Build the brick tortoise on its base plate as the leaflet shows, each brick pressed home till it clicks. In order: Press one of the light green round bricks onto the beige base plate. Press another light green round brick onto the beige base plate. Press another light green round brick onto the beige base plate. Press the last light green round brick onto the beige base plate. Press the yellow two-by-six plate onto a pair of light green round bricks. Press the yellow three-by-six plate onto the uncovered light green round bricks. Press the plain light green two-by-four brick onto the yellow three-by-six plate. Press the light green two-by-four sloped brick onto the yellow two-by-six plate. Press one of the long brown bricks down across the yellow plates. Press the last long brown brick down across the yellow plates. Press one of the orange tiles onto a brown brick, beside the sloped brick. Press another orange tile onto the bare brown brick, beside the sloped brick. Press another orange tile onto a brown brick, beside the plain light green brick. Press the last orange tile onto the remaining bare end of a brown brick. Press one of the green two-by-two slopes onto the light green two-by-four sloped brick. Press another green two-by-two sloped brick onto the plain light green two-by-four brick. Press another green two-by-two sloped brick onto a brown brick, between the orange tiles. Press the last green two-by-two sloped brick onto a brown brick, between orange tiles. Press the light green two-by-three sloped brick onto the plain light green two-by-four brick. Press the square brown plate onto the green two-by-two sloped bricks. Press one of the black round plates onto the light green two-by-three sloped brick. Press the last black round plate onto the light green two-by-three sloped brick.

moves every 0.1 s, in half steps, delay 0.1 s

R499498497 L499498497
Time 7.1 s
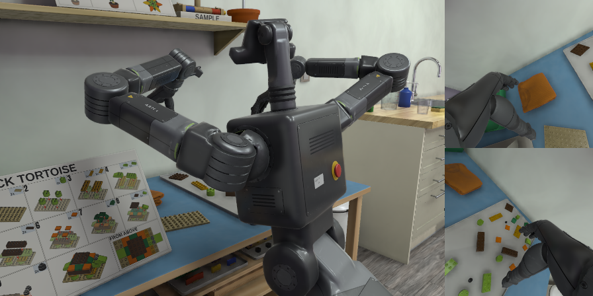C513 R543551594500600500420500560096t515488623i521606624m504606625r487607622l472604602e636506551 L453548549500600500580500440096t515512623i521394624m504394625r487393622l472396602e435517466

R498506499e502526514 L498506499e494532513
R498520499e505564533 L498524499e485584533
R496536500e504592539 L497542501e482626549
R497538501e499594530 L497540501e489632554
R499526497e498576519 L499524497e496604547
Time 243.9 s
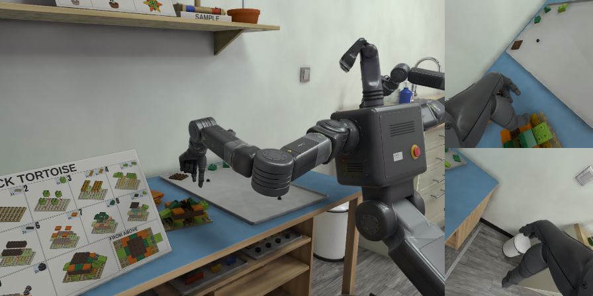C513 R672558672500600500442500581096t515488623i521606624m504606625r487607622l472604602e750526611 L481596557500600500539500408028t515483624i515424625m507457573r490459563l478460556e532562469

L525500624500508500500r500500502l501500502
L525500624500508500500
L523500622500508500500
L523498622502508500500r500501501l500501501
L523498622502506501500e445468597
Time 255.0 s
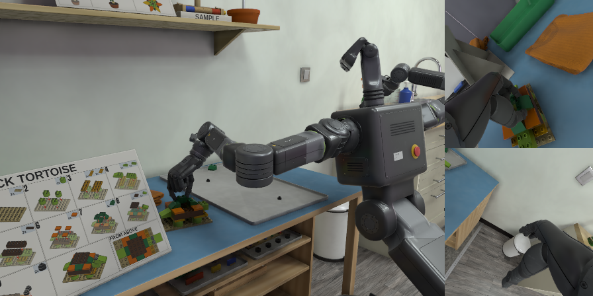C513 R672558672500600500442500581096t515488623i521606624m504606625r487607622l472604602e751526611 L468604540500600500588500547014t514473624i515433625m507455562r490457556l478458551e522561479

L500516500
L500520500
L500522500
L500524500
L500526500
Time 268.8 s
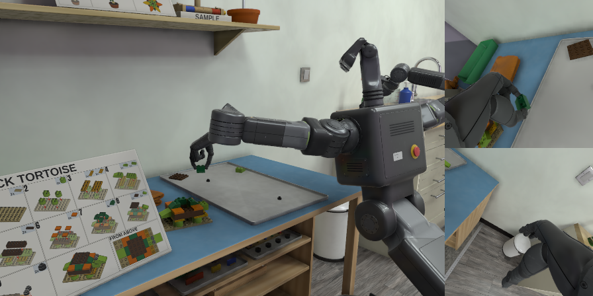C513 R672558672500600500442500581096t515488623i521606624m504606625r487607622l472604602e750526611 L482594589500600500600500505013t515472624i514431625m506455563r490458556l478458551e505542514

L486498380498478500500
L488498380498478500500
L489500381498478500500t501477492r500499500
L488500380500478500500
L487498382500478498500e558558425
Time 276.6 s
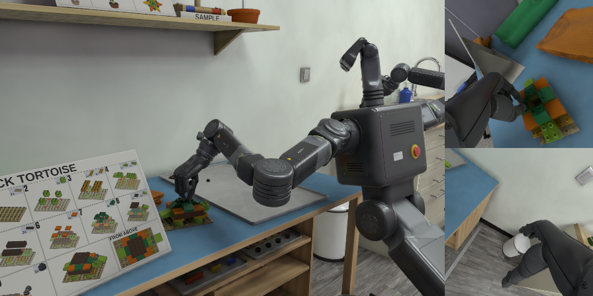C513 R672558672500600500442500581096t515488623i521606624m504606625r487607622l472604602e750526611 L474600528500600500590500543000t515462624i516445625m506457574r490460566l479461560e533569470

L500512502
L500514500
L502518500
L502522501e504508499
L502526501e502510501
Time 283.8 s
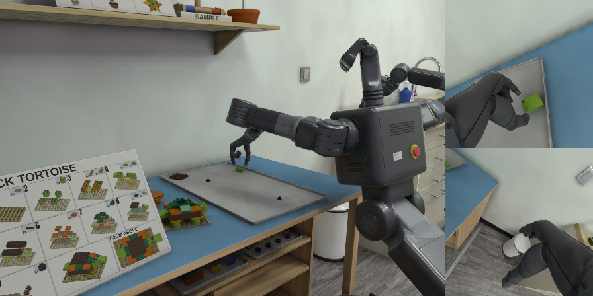C513 R672558672500600500442500581096t515488623i521606624m504606625r487607622l472604602e750526610 L522611667500600500589500454028t515483624i515424625m506456574r490460566l479461559e519543582

hold
L500514498
L497528497
L497536497
L498528499t500497500i500503500
L500518498500500502500t500494500i500505500
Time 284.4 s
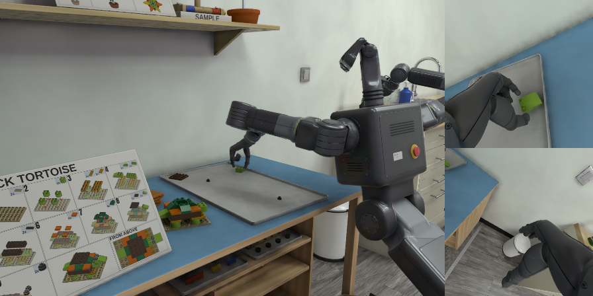C513 R672558672500600500442500581096t515488623i521606624m504606625r487607622l472604602e750526610 L522615666500600500589500454028t515483624i515424625m506456574r490460566l479461559e519545582

L501510498
Lt500495500i500505500
L500500498t500496500i500505500
Lt500496500i500505500
Lt500496500i500505500
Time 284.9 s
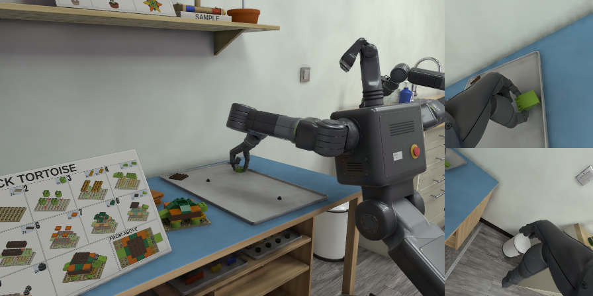C513 R672558672500600500442500581096t515488623i521606624m504606625r487607622l472604602e750526610 L522618667500600500589500454017t515476624i515431626m506456574r490460566l479461559e519547583

L500496498t500494499i500506499
L500494498t502482495i503518494m500500498r500499498l500500498
L500490498t503470489i505529488m500500497r500500497
L499486496t503467487i505532486m500500497l501500497
L499474496t504467487i502532486m500500497r500500497e502480500
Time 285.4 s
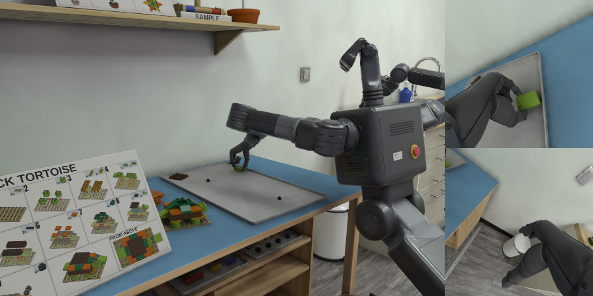C513 R672558672500600500442500581096t515488623i521606624m504606625r487607622l472604602e750526610 L522617667500600500589500454013t514473624i523434626m506456572r490460564l479461558e519547583

L500458498t508469488m500500497r500500497l501499498
L501436498t511469488m500500497l500500498
L499422496m500500497r500500497l500500498
L495414481500506500500
L489418462500516500500t502467487i505531487m500500497r500499497l500499498
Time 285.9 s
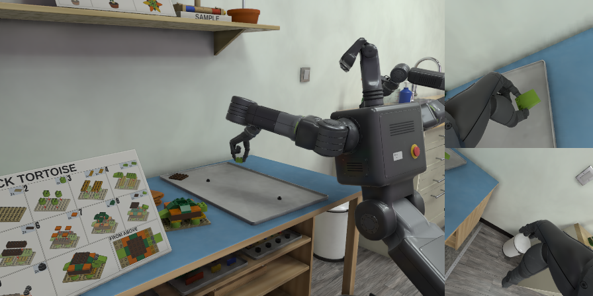C513 R672558672500600500442500581096t515488623i521606624m504606625r487607622l472604602e750526610 L522604666499600500589501454014t518474624i515434625m506456567r491460560l479460554e519540581

L481444437500528498500e458468417
L476474417500536498500m500500497l500499498e452480400
L473492402500538500500m500499498r499499499
L471498396500540500500
L471498392500540500500
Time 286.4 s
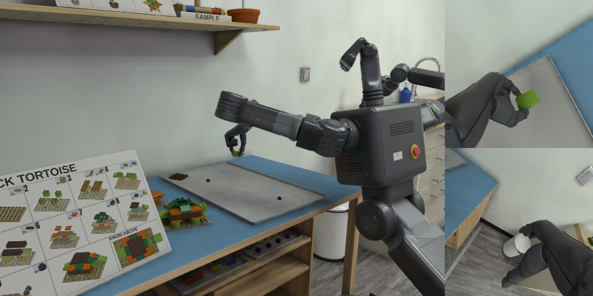C513 R672558672500600500442500581096t515488623i521606624m504606625r487607622l472604602e750526611 L517595649499600500574501433014t517473624i517433625m507456564r490459557l479459552e510534561

L470498388500538498500m500500499r500499499l500499499
L469498384500536498500
L469498384500534500500e496524353
L469500384500530500500
L469498384498526500500
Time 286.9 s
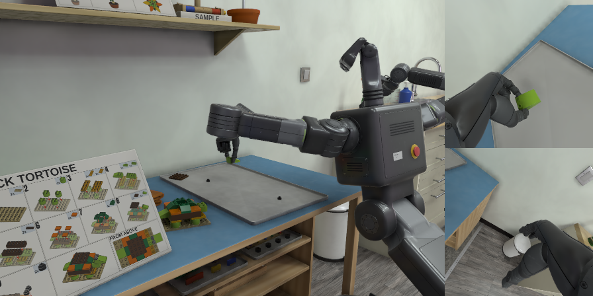C513 R672558672500600500442500581096t515488623i521606624m504606625r487607622l472604602e750526611 L510595621499600501550501413014t517473624i517433625m507455562r490458556l478458551e503540526

L469500384498520499500
L469498384498516500500
L469500386
L467498386500504500500
L467498386
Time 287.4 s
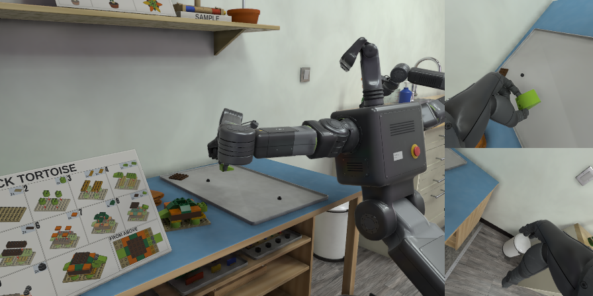C513 R672558672500600500442500581096t515488623i521606624m504606625r487607622l472604602e751526611 L502595593499600500538501407014t517473624i517433625m507455562r490458556l478458551e511551495

L467498386e568560414
L470500388e567560429
L470500388
L470500388
L467500387
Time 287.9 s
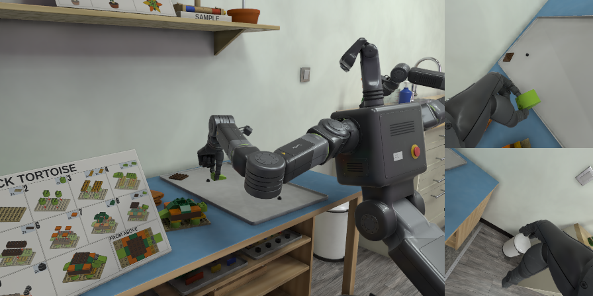C513 R672558672500600500442500581096t515488623i521606624m504606625r487607622l472604602e750526611 L494595565500600501537501407014t517473624i517433625m507455562r490458556l478458551e528565473

L468502390e560540465
L470504398e553538473
L476516417
L481530439
L490538467
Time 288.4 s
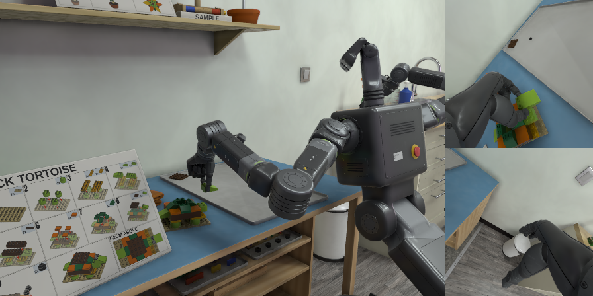C513 R672558672500600500442500581096t515488623i521606624m504606625r487607622l472604602e750526610 L488597540500600501537501407014t517473624i517433625m507455562r490458556l478458551e543575464

L496534491
L498520500
L500508502
hold
hold
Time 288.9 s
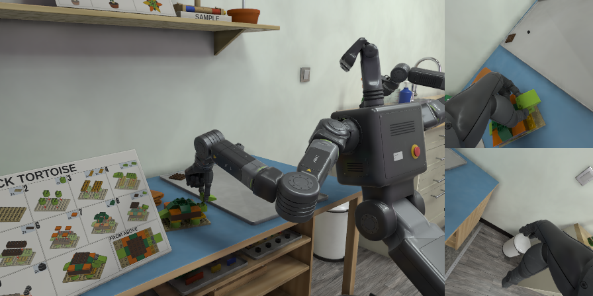C513 R672558672500600500442500581096t515488623i521606624m504606625r487607622l472604602e750526611 L487603537500600500537501407014t517473624i517433625m507455562r490458556l478458551e547576463

hold
hold
hold
L499500506
hold
L499500506
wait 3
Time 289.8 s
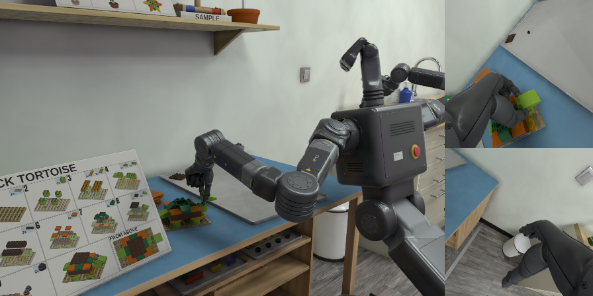C513 R672558672500600500442500581096t515488623i521606624m504606625r487607622l472604602e750526611 L487603538500600500537501407014t517473624i517433625m507455562r490458556l478458551e546576463

L498504500500504500500
L496510501498506500500t501468487r500499500
L496512501
L498510500
L500508500
L500508502
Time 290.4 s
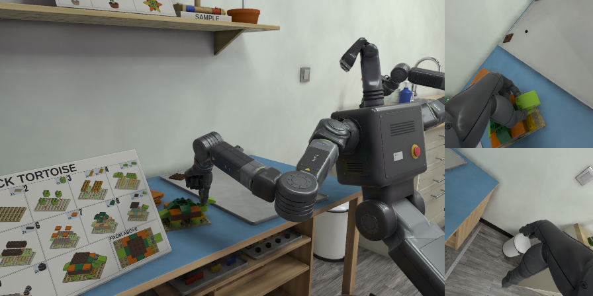C513 R672558672500600500442500581096t515488623i521606624m504606625r487607622l472604602e750526611 L486605538499600500535500406014t514473624i517433625m507455562r490457556l478458551e546575463

Lt506468487i504532486
hold
L499504502500500498500
Le500510502
hold
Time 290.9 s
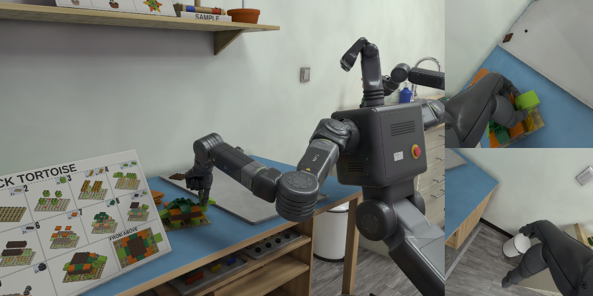C513 R672558672500600500442500581096t515488623i521606624m504606625r487607622l472604602e750526611 L486606538500600500535500406014t515473624i515434625m507455562r490457556l478458551e546575463

hold
hold
L500496502
L500490502
hold
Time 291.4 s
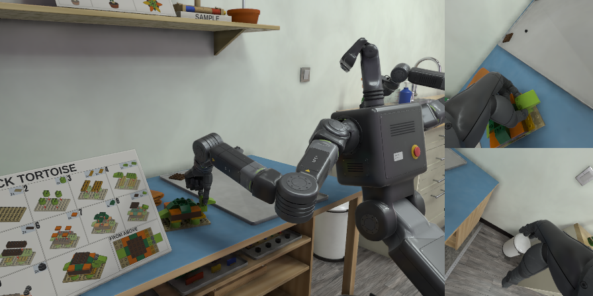C513 R672558672500600500442500581096t515488623i521606624m504606625r487607622l472604602e750526611 L486606538500600500535500406014t515473624i515434625m507455562r490457556l478458551e546576463

L501496504500498500500
L503500503
L500504502500498500500
L500506500
L498508500
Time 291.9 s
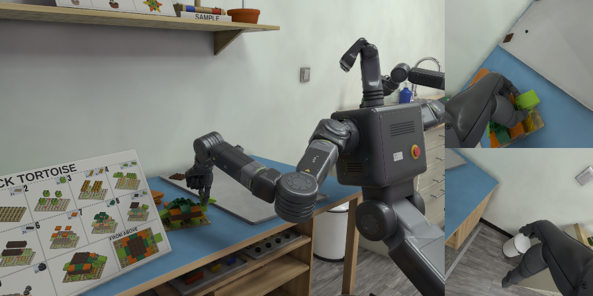C513 R672558672500600500442500581096t515488623i521606624m504606625r487607622l472604602e750526610 L487605538500600500536500407014t516473624i515434625m507455562r490457556l478458551e546576463

L500506502
hold
Lt503467487
hold
hold
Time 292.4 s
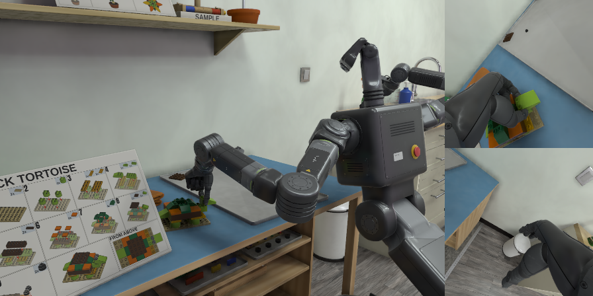C513 R672558672500600500442500581096t515488623i521606624m504606625r487607622l472604602e750526611 L487606538500600500536500407014t515473624i515434625m507455562r490457556l478458551e546576463

L499494502
L499488502
hold
L498496500500502500500
hold
L499504502
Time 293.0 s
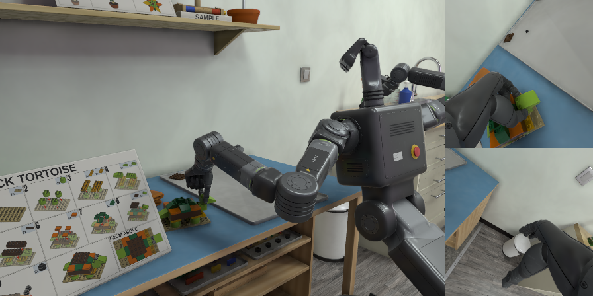C513 R672558672500600500442500581096t515488623i521606624m504606625r487607622l472604602e750526611 L487605538500600500536500407014t515473624i515434625m507455562r490457556l478458551e546576463

L499506504
L500508502
hold
hold
hold
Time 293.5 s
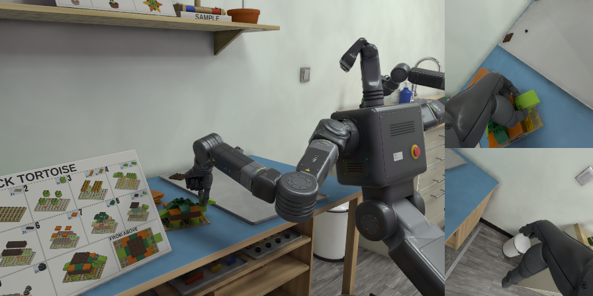C513 R672558672500600500442500581096t515488623i521606624m504606625r487607622l472604602e750526611 L486606538500600500535500406014t515473624i515433625m507455562r490457556l478458551e546576463

L499496502
L499490502t502467487
L499490502500502500500
L499494502
L499500502
